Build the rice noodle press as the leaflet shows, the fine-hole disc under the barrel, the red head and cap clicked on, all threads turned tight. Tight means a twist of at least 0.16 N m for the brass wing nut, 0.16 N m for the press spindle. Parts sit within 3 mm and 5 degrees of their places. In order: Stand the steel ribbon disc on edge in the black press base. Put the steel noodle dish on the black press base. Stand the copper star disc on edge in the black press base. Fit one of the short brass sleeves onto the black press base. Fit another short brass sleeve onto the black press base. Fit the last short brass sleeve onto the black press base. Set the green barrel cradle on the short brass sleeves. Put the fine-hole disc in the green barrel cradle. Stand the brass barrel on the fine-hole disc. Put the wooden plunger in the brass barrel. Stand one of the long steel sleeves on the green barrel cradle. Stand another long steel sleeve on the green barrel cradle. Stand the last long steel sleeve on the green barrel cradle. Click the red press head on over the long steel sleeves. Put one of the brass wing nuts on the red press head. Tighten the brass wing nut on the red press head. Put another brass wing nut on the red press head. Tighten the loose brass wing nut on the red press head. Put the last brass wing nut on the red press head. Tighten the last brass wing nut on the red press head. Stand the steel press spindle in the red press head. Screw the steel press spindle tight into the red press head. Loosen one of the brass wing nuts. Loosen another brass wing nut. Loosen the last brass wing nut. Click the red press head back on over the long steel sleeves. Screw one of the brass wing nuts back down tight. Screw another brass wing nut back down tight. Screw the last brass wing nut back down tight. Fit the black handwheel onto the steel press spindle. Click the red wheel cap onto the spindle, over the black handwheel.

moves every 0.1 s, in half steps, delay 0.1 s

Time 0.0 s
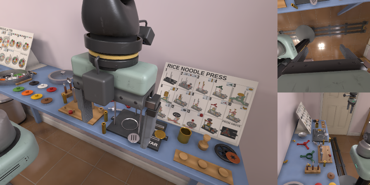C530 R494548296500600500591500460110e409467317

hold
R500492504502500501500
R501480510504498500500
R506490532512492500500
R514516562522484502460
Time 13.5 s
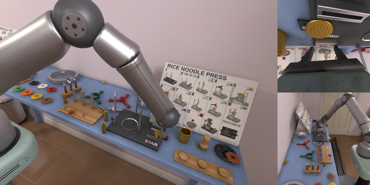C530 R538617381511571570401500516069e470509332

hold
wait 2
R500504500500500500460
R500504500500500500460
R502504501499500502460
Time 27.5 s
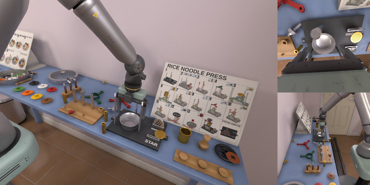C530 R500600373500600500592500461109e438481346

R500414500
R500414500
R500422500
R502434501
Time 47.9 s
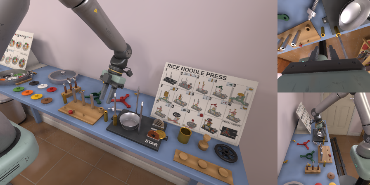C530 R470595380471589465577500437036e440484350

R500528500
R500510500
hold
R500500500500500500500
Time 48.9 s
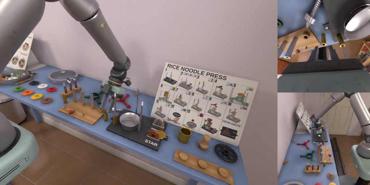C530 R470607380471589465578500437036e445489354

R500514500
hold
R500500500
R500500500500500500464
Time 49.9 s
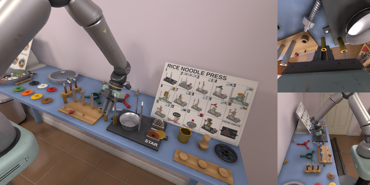C530 R470611380471589465578500437017e447491355

R500464500
R500448500
R501436503
R512424503500494500500
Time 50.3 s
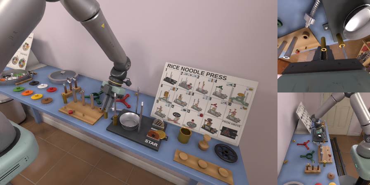C530 R470604380472589465578500437017e444488353

R526420507502488501500
R550420514502480501500
R571420517501470498500
R580422518501466498500
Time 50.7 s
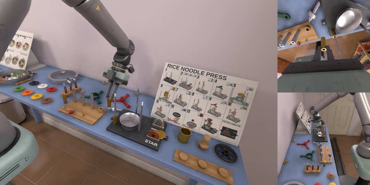C530 R476587381475590463583501445017e439483349

R580422518500466500500
R580424518498466499500
R579426520498468499500
R569436518498472499500
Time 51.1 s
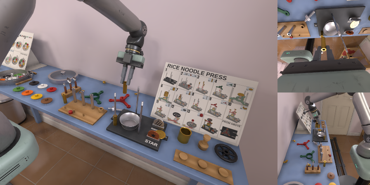C530 R494569385485590458595501468017e442485351

R554454514497476501500
R536484510497484501500
R520510505498490499500
R509514501
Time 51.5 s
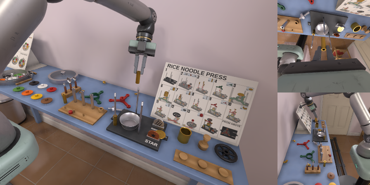C530 R506559389492589455599501485017e446489354

R502506501
hold
R500502500
hold
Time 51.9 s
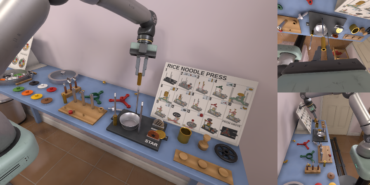C530 R507561389494589455599500487017e446490354

R500500500
hold
hold
R500508500
R500514500
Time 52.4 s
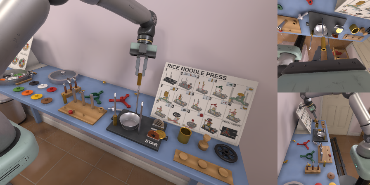C530 R507561389494589455599500487017e446490354

R500516500e508506495
R500514500
R500508500
hold
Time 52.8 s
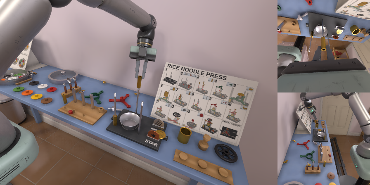C530 R507565389494589455599500487017e448491354

hold
R500516500
R500538500
R500560500
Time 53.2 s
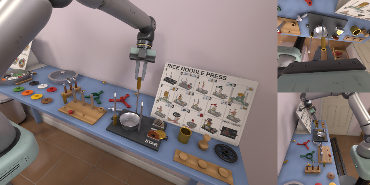C530 R507567389494589455599500487017e448491354

R500576500
R500582500
R499582502
R499582502
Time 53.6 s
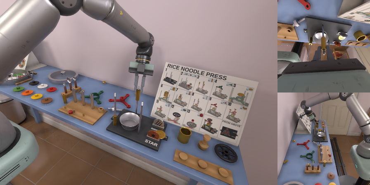C530 R507584389494589455599500487017e451495356

R500582500
R500574500
R500564500
R500548500
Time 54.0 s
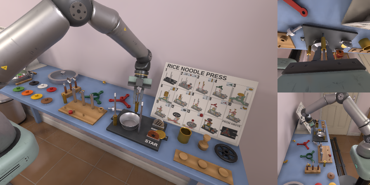C530 R507601389494589455599500487017e456502360

R499530502
R500514500
R500506500500500500513
hold
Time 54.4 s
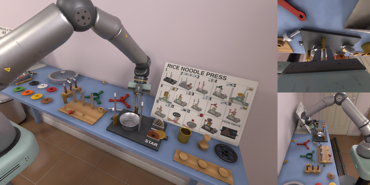C530 R507607389494589455599500487017e458505361

hold
R500500500
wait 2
R501484510e500498496
R500462519
R495438532501504498500
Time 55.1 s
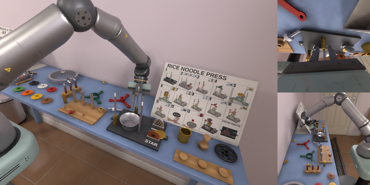C530 R507606390494589455599500487030e458505361

R481424542503510499500
R448438539504520498500
R414462530507532497506
R390482522508540495500
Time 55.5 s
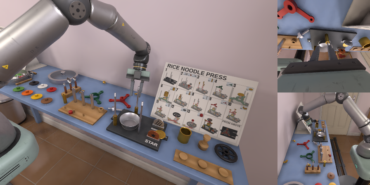C530 R502592397491590457598499479030e453500362

R383494516508544495500
R379502515508546498500
R380502513506546501500e458460481
R380502513503546502500e459464482
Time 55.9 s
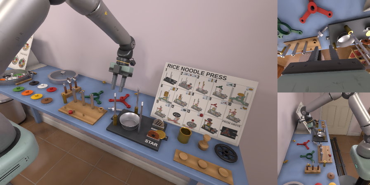C530 R477590402482593467586498449036e441489359

R378502512503546502500
R377500514502546504500
R380500513501546505500
R381500515500546504500
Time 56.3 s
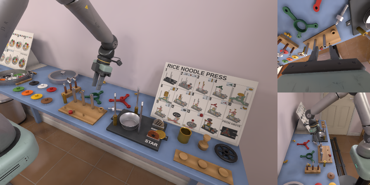C530 R450590405472593477563500423036e431481356

R379500515499546506500
R379502515498546508500
R384506514497544510500
R400526510497536510500
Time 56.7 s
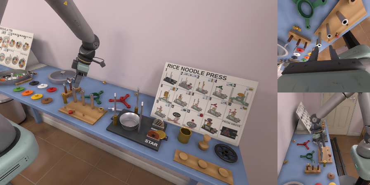C530 R423591409462592488533501405036e421476354

R422546509498528508500
R454554507499518506500
R482548503
R496528500500502500500
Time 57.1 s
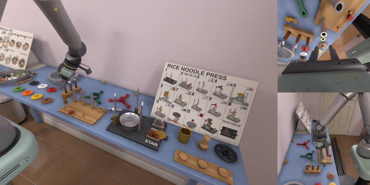C530 R406599411455589495511500401036e420477357

R500510500
R500502500e508502498
hold
hold
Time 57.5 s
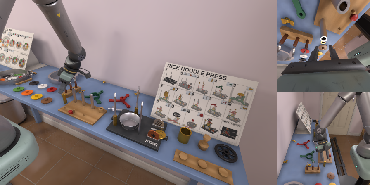C530 R406603411455589495511500401036e422479359

hold
hold
R500520500
R500538500
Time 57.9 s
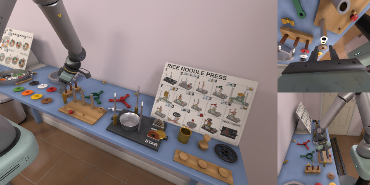C530 R406603411455589495511500401036e423479359

R502540501
R501528498
R500514500
R500504500
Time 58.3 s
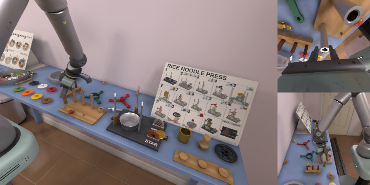C530 R406610411455589495510500401036e427483364

hold
R500500500500500500464
hold
hold
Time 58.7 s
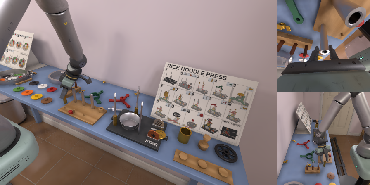C530 R406611411455589495511500401019e427483364

hold
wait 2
R500480500
R503456499
R510424495500504500500
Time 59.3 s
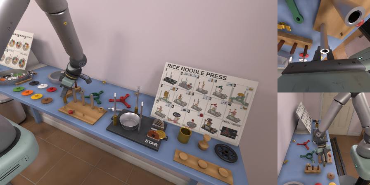C530 R406609411455589495511500401017e426482363

R522400490499510497500
R536394482497518493500
R550400476495524492500
R560404474495528492500
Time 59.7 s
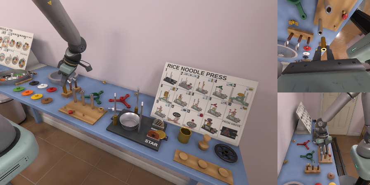C530 R411589408457590498503499400017e415472349

R565404469495530492500
R565406469495532492500
R567408470496532491500
R572416466496536491500
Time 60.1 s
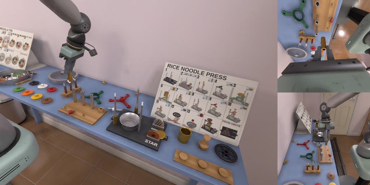C530 R424568402463593505480497402017e403467335

R581426463498540492500
R593444458500544493500
R601462453500550493500
R606480452501554494500
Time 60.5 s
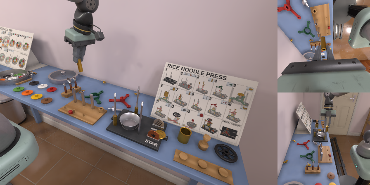C530 R442552394472595513451498413017e397465328

R610494450503554495500
R610500450505554496500
R608500449505554496500
R608500449507554497500
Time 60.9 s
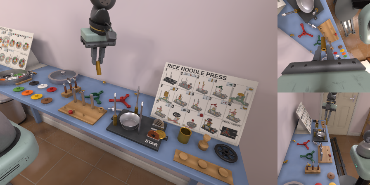C530 R466549382483595525420501440017e400466327

R610500450509554501500
R610498450512554503500
R607498450512552503500
R601500453512548503500
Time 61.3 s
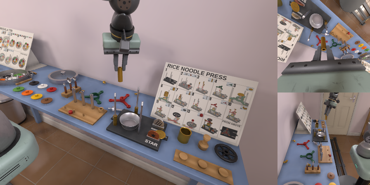C530 R490549371495593536403503478017e410467328

R590500459514544504500e551514493
R564498471510532503500
R537502481506518501500
R515524495503508499500
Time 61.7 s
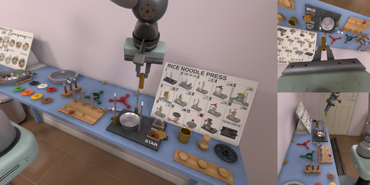C530 R509549361504590544400500510017e420470327

R505546499
R500554500
R499548502
R497530501
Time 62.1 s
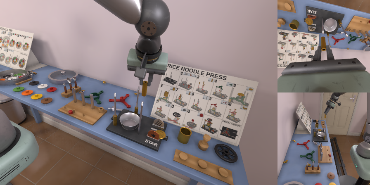C530 R511557361506589545401500513017e424471328

R500512500
hold
R500500500
hold
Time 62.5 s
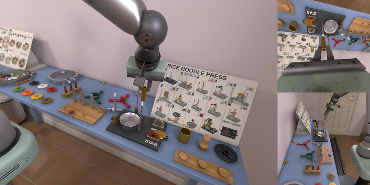C530 R511561361506589545401500513017e425472328

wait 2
R500506500
R499514502502500501500
R499516502
R500512500
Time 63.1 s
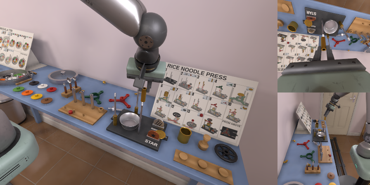C530 R511563361506589545401500513017e426472328

R500508500
hold
hold
hold
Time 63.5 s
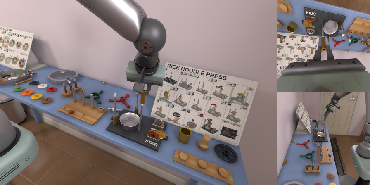C530 R511565361506589546401500513017e427472328

R500516500
R500538500
R500560500
R498574499
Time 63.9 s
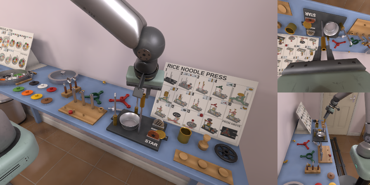C530 R511571361506589545401500513017e429473328

R500582500
R500582500
R500582500
R500580500
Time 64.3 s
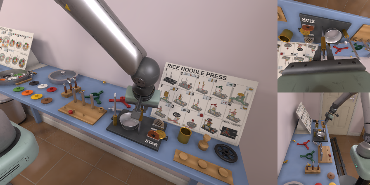C530 R511588361506589546401500513017e437478329

R500576500
R500566500e540526492
R500548500
R500530500
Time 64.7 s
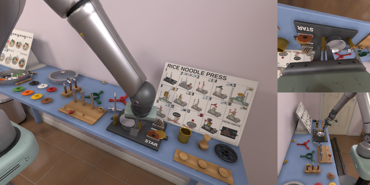C530 R511604361506589546401500513017e447484329

R500516500
R500506500500500500513
hold
hold
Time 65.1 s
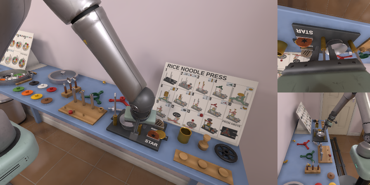C530 R511607361506589546401500513030e450486328

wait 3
R499482490
R498460480
R497432475
R497410475500500500540
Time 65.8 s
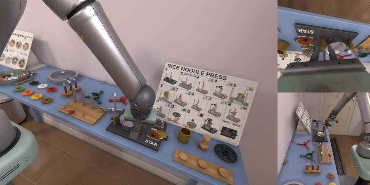C530 R511603359506589546401500513030e447484328

R496392484500500500540
R493386500497498501540
R479394523494492499500
R462410543491488495500
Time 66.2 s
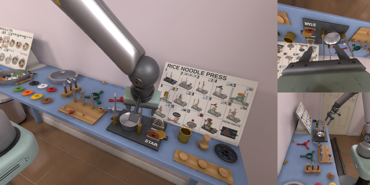C530 R510581356506589545401500513078e433475327

R443440564488484493500
R429472579485478493500
R423496584483476494500
R423508584483476494500
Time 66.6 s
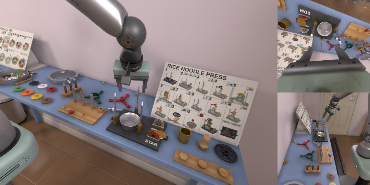C530 R498567369505593538400505500078e418469330

R423520584484476495500
R424534583484476495500
R429546579486476496500
R431556575486476496500
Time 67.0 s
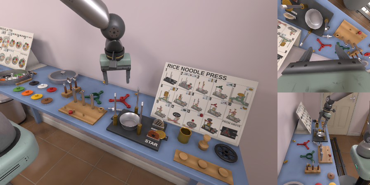C530 R481571387503597526402509481078e412468334

R433562572486478496500
R433566572488478497500e525518548
R436566571488480500500
R437566569487480499500
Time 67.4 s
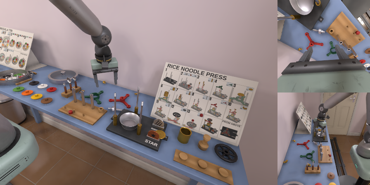C530 R466585404502599516407508463078e415471343

R433566572487478499500
R434566570488478500500
R438566568488480500500
R444564562490482501500
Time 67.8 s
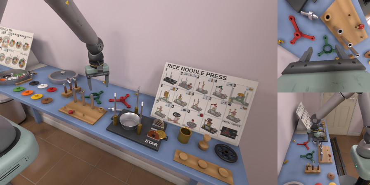C530 R452599419501600506414504448078e419478360

R461558542493486500500
R481546519
R494526506500498500500
R499510502
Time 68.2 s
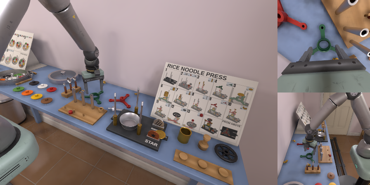C530 R443612429500600500420500440078e420486373

hold
hold
hold
R501520498
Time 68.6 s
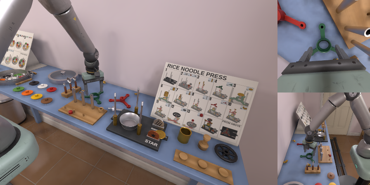C530 R443613429500600500420500440078e420487374

R501540498
R501540498
R500528500
R500514500
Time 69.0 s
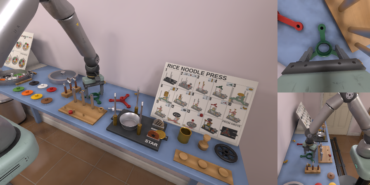C530 R443620429500600500420500440078e422490377

hold
hold
R498500499500500500460
R498500499500500500460
R500500500500500500460
